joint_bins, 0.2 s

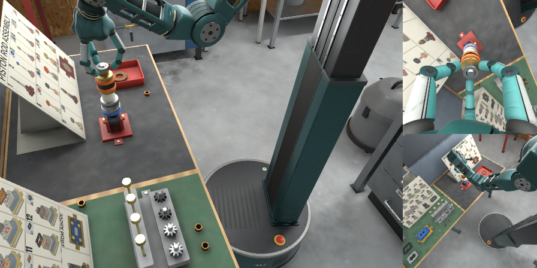R joints -20 34 92 -40 -107 -126, 549 96 1088, 0 0 -100, -60 80 0, 41, tips 0 -28 153, 25 14 152, -25 15 152. Torso joints 826. Camera 340 833 1609, -6 -68 -73, -100 4 4

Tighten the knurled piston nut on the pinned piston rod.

134 117 148 166 155 67 72 128 128 128 128 128 128 128 128 128 128
